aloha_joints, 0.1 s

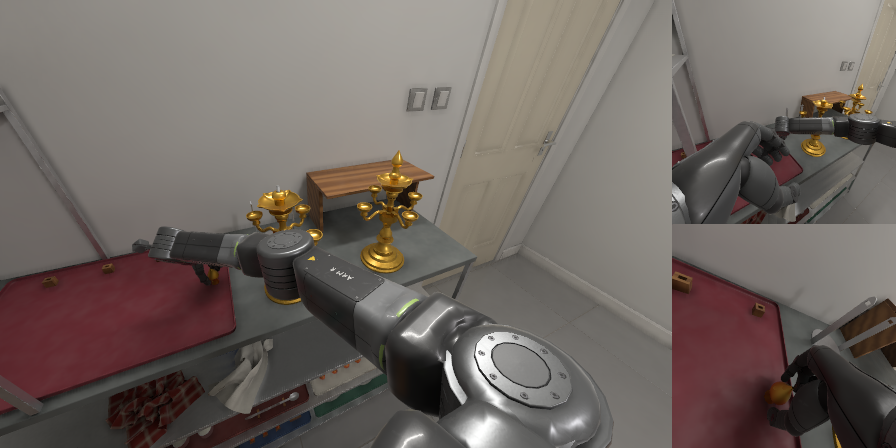R joints 79 8 -87 33 45 -76 87, 690 -207 40, 0 0 -100, 61 -80 0, 25, tips 15 19 125, 15 74 125, 6 44 74, -10 40 66, -22 39 60. L joints 82 56 -55 101 122 -62 17, 438 125 365, -30 -63 -71, -78 59 -20, 40, tips 15 -20 124, 21 -74 125, 4 -74 125, -12 -75 122, -27 -77 109. Torso joints 324. Base. Head -47 33. Camera 64 -64 584, 56 -61 -56, -73 -68 2
[1.432, 0.978, -0.963, 1.761, 2.128, -1.090, 0.299, 0.41, 0.015, -0.020, 0.124, 0.021, -0.074, 0.125, 0.004, -0.074, 0.125, -0.012, -0.075, 0.122, -0.027, -0.077, 0.109, 1.383, 0.134, -1.524, 0.583, 0.784, -1.322, 1.514, 0.26, 0.015, 0.019, 0.125, 0.015, 0.074, 0.125, 0.006, 0.044, 0.074, -0.010, 0.040, 0.066, -0.022, 0.039, 0.060, 0.324, 0.000, 0.000, 0.000, -0.819, 0.577]

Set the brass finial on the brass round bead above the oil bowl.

[1.432, 0.978, -0.963, 1.760, 2.128, -1.090, 0.299, 0.41, 0.015, -0.019, 0.124, 0.021, -0.074, 0.125, 0.004, -0.074, 0.125, -0.012, -0.075, 0.122, -0.027, -0.077, 0.109, 1.383, 0.135, -1.524, 0.583, 0.784, -1.322, 1.514, 0.20, 0.015, 0.024, 0.125, 0.015, 0.069, 0.125, 0.006, 0.044, 0.074, -0.010, 0.040, 0.066, -0.021, 0.039, 0.060, 0.324, 0.000, 0.000, 0.000, -0.818, 0.577]
